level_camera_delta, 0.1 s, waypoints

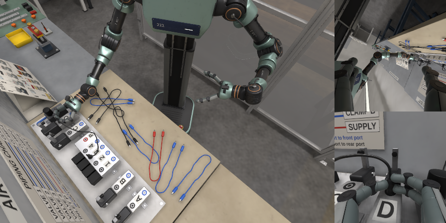R -572 884 458, -54 7 -84, -84 -6 54, 5, tips 0 -12 130, 12 9 132, -12 11 132. L 195 716 569, -84 34 43, -30 36 -88, 126, tips 0 75 145, 12 -74 147, -12 -74 147. Base. Camera 1780, 2 86 51, 100 -2 0

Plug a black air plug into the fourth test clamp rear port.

R498502499500500500495t500518487i500481488m500482488 L498500499500500500500 B500501500
